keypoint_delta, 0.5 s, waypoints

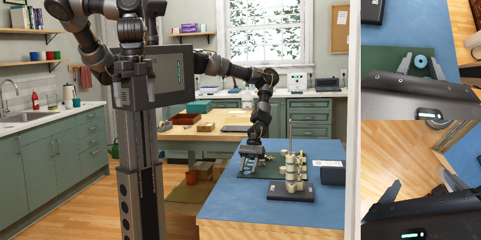R -143 147 1178, 0 100 0, 74 0 67, 110. L 273 552 1683, -33 71 -62, -88 0 47, 45. Base. Camera 577, -1 18 98, 100 5 0

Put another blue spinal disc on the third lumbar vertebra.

R500500500 L500500500533500483466500518 B500500500
